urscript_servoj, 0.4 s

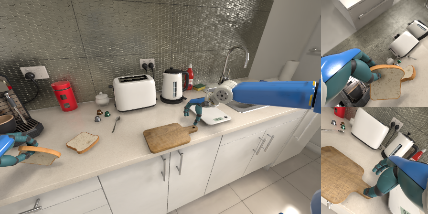R joints 98 97 -106 106 98 -33 27, 591 -365 137, 6 19 -98, 100 6 7, 61, tips 15 9 125, 21 84 125, 4 85 126. L joints 5 71 -1 134 28 -34 49, 555 247 194, 68 -23 -70, -66 22 -72, 7, tips 15 -35 124, 21 -56 125, 4 -58 125. Torso joints 547. Base. Camera 137 -32 513, 81 -30 -50, -35 -94 0
servoj([1.7172, 1.6952, -1.8578, 1.8417, 1.7064, -0.5680, 0.4719]) # right
rq_move(94) # right
set_thumb([0.015, 0.009, 0.125]) # right
set_index([0.021, 0.084, 0.125]) # right
set_middle([0.004, 0.085, 0.126]) # right
servoj([0.0803, 1.2433, -0.0162, 2.3409, 0.4884, -0.6007, 0.8591]) # left
rq_move(237) # left
set_thumb([0.015, -0.035, 0.124]) # left
set_index([0.021, -0.056, 0.125]) # left
set_middle([0.004, -0.058, 0.125]) # left
set_torso([0.547])
set_base([0.000, 0.000, 0.0000])

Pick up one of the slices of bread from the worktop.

servoj([1.7081, 1.6766, -1.8669, 1.7303, 1.8824, -0.6360, 0.3079]) # right
rq_move(95) # right
set_middle([0.004, 0.085, 0.125]) # right
servoj([0.1226, 1.2609, -0.0340, 2.3335, 0.5111, -0.6266, 0.8604]) # left
rq_move(240) # left
set_thumb([0.015, -0.036, 0.124]) # left
set_torso([0.548])
set_base([0.000, 0.000, 0.0001])
